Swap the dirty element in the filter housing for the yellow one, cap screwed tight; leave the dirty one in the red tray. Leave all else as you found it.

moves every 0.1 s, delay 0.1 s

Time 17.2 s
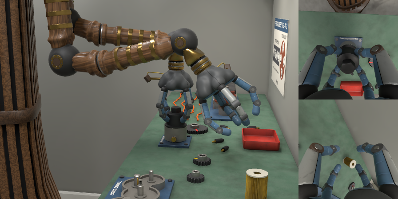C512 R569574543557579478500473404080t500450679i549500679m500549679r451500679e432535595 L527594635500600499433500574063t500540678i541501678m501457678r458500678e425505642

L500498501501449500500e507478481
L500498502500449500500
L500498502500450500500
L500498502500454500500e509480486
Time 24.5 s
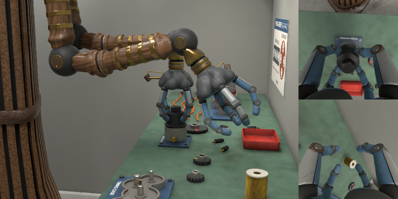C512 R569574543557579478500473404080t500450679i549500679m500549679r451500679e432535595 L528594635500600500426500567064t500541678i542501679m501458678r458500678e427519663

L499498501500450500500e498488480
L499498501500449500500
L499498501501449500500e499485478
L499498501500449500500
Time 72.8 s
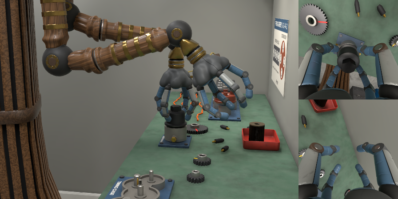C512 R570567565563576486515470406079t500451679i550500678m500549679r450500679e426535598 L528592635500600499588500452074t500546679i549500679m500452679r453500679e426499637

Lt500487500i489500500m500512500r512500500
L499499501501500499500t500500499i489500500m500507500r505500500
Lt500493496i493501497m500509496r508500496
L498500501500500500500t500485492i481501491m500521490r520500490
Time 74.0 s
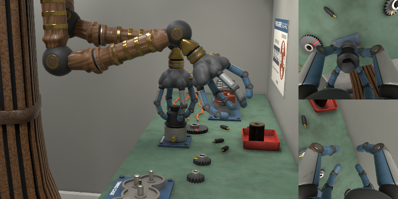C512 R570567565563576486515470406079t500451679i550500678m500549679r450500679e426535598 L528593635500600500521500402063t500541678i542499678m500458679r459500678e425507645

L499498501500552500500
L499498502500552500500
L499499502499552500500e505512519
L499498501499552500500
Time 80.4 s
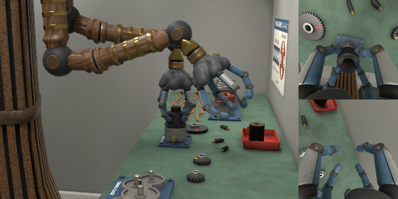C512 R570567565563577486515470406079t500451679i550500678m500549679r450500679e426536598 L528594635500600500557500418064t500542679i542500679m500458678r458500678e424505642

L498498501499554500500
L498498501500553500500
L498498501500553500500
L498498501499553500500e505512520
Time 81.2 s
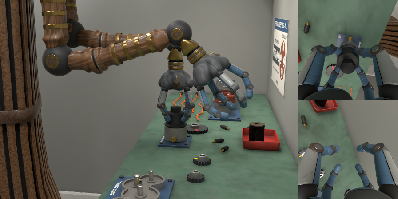C512 R570567565563577486515470406079t500451679i550500678m500549679r450500679e426535598 L527594635501600501420501440064t500541678i542500679m500457678r458500678e425517660

L498498502499553501500r529501487
L498498502500553500500
L498498502500553500500e507505514
L498498502500552500500
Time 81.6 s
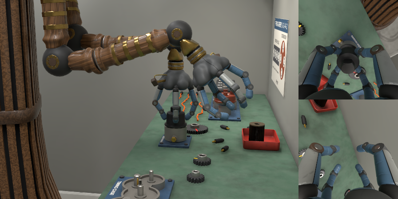C512 R570567565563577486515470406079t500451679i550500678m500549679r450500679e426536598 L527594635500600500403500526064t500541678i542499679m500457678r458500678e428522669

L498498502500551500500
L499498502500550501500
L499498502500550501500e508501507
L499498502500551500500
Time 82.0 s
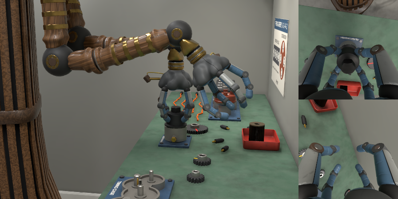C512 R570567565563577486515470406079t500451679i550500678m500549679r450500679e426536598 L528594635500600500449500586064t500541678i542499679m500457678r458500678e430524675

L499498502500551500500
L499498502500550500500
L499498502500550500500e506500505
L499498502500550500500
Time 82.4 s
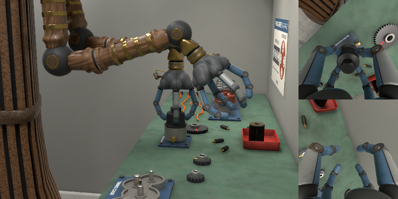C512 R570567565563577486515470406079t500451679i550500678m500549679r450500679e426536598 L528594635500600500514500599064t500541678i542499679m500457678r458500678e432525679

L499498501500550500500t500480491i470500486m501530486r528500487
L499498501500546500500t500490497i485500495m500515495r514500495
L499498501500538500500t500499500i500499500m500500501r500499500
L499498501500527499500t500501500i501500500m500499500r499500500e502499500
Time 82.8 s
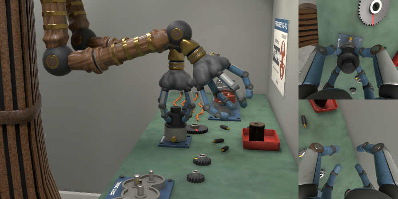C512 R570567565563577486515470406079t500451679i550500678m500549679r450500679e426535598 L528594635499600500579501561066t500542679i542499679m499457679r457501678e435526682

L499499501500515499500t500501500i502500500m500498500r499500500
Lt500502499m501499499r499500499
L498499501500497500500t500503499i503500499m501497499r498499499
L498498501500487500500t500509500i509500500m501491500r491499500
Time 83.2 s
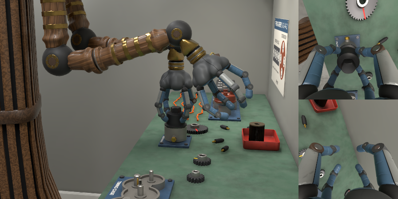C512 R570567565563576486515470406079t500451679i550500678m500549679r450500679e426535598 L527594635500600500586500551071t500545678i545499679m500455679r455501678e434526682

L499498501500476500500t500510500i510501500m500491500r489499500
L499499500500465500500r492500500
L499499500500457500500t500503500r497500500
L499499501500453500500e497497490
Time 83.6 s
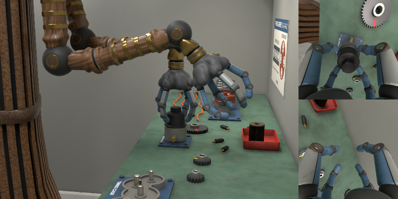C512 R570567565563577486515470406079t500451679i550500678m500549679r450500679e426535598 L528594635500600500551500586089t500555678i554500679m500446679r445500678e433525681

L499499501500451500500r500500501
L498500501500450500500
L499499501500450500500
L499499501500450500500e497496487
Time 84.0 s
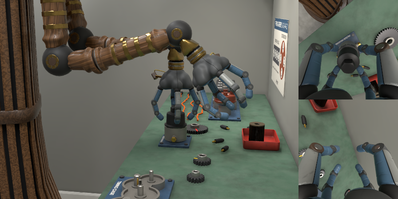C512 R570567565563577486515470406079t500451679i550500678m500549679r450500679e426535598 L528594635500600500477500597089t500555679i554500679m500446679r445500679e432525677

L499499500500449500500
L498499501500449500500
L499499501500450500500e497494486
L499499501500450500500
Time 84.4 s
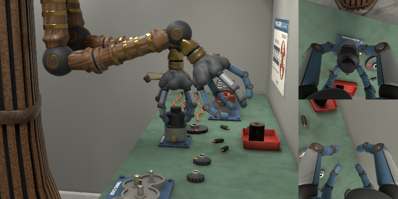C512 R570567565563577486515470406079t500451679i550500678m500549679r450500679e426535598 L527594635500600500421500561089t500555679i554500679m500446679r445500679e430524674

L499499500500450500500
L499499501500450500500e497492483
L499499501500449500500
L498499501500448500500
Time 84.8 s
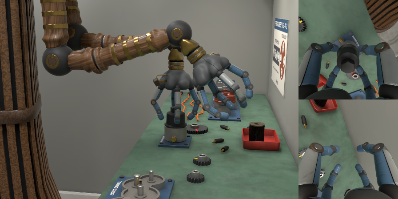C512 R570567565563576486515470406079t500451679i550500678m500549679r450500679e426535598 L528594635500600499402500478089t500555679i554500679m500446679r445500679e427520665

L498499501501447500500e497490480
L499499500500447500500
L499499500500448500500
L499499501501448500500e499485477
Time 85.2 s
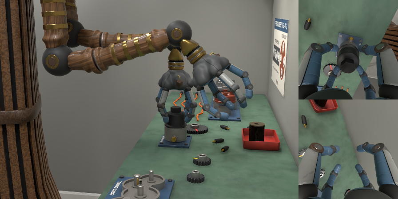C512 R570567565563577486515470406079t500451679i550500678m500549679r450500679e426535598 L528594635500600499449499414089t500555679i554500679m500446679r445500679e425516657

L499498501501447500500
L498498500500447500500
L499499501500447500500
L499499501501449500500t500498500i497500500m500502500r503500500e502480478
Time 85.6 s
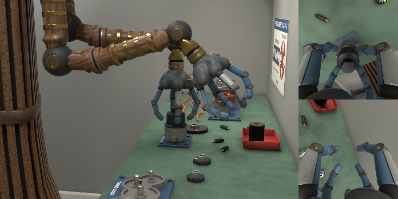C512 R570567565563577486515470406079t500451679i550500678m500549679r450500679e426535598 L528594635500600499518499402089t500555679i554500679m500446679r445500679e425510649

L499499501501456500500t500493500i492500500m500507500r508500500
L498499500500465499500t500489500i488500500m500512500r512500500
L499499501500480499500t500489500i488500500m500511500r513500500
L499498501t500489500i487500500m500512500r513500500
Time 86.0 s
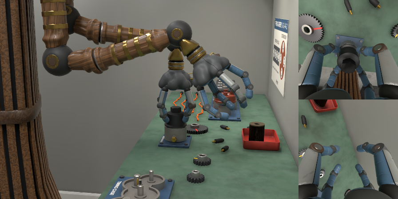C512 R570567565563577486515470406079t500451679i550500678m500549679r450500679e426535598 L527594635500600499572499431070t500545679i545500679m500455679r456500679e425503641

Lt500495500i499500499r507500499
Lt500493497i488500495m500510496r511500495
L499500501500501500500t500485493i476500489m500522490r523500489
L499500501500512500500t500478489i466500484m500531484r532500484
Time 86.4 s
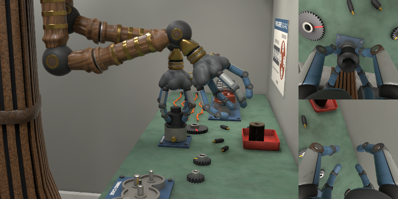C512 R570567565563577486515470406079t500451679i550500678m500549679r450500679e426535598 L527594635500600500572500431066t500543679i543500679m500458679r458500679e425503641

L499499501500526500500i468500485
L499498501500537500500m501530486
L498498501500545500500t500480491
L498498501500548499500
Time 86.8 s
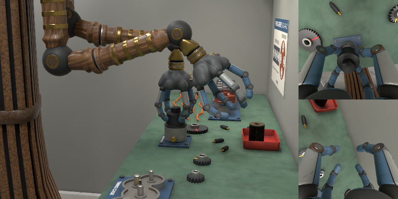C512 R570567565563577486515470406079t500451679i550500678m500549679r450500679e426535598 L528594635500600500527500404064t500542678i542500678m499459678r458500679e425509647

L498498501500549500500e502513518
L498498501500549500500
L498498501499549500500
L498498501499549500500
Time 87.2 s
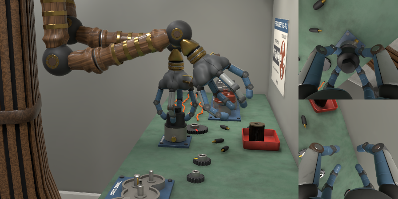C512 R570567565563577486515470406079t500451679i550500678m500549679r450500679e426535598 L528594635500600500454500411064t500542678i542500678m499458678r459500679e425515656

L498498501500548500500e505509516
L498498501500548500500
L498498501500549500500i469502485m502530485
L498498501500549500500
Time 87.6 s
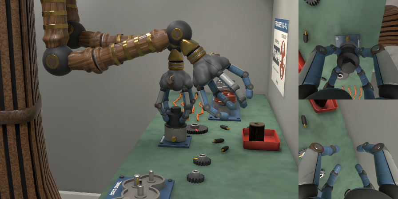C512 R570567565563577486515470406079t500451679i550500678m500549679r450500679e426535598 L528594635500600500410500457064t500542678i542499678m499458678r459500679e426519662

L498498501499548500500e506505513
L498498501499548500500
L498498501500549500500
L498498501500549500500
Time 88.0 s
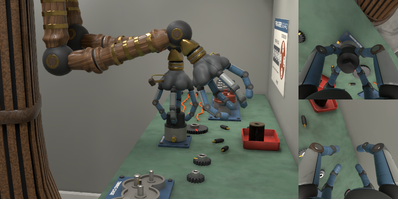C512 R570567565563577486515470406079t500451679i550500678m500549679r450500679e426535598 L528594635500600500408500539064t500542678i542500678m500458678r459500679e429522671

L498498501500547500500e506503508
L498498502500539500500
L498498501500530500500
L498498502500526500500
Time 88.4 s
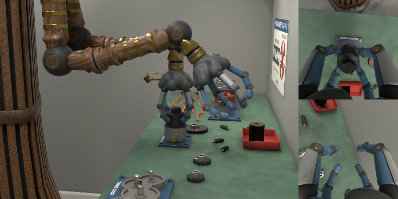C512 R570567565563577486515470406079t500451679i550500678m500549679r450500679e426535598 L528595635500600500446500584064t500542678i542499678m499458678r458500679e430524675

L498498502500525500500
L498498502500525500500i470504486r531499485
L499498502500526500500
L499498502500526500500i471506486m506530485r532497485e504499500
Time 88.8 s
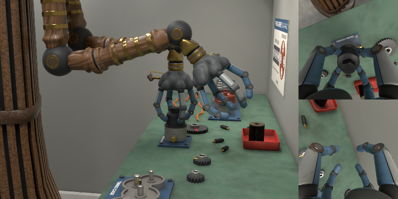C512 R570567565563577486515470406079t500451679i550500678m500549679r450500679e426535598 L527595635500600500481500598063t500541678i540495678m494459678r458505678e431525678

L499498502500525500500i471511487m511530486r532492485
L499499501500493500500i472516487m516530486r531487485
Li473521487m520529487r531483486
hold
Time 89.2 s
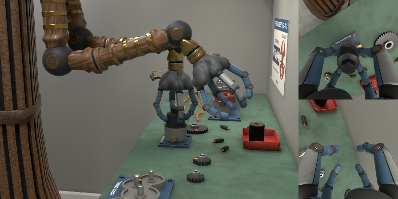C512 R570567565563577486515470406079t500451679i550500678m500549679r450500679e426535598 L528595635501600501483500598063t500541678i542494678m495459678r459505678e431525678

hold
Li468517485m513530485r528487486
L498499501500500500500
Li468518485r528485486
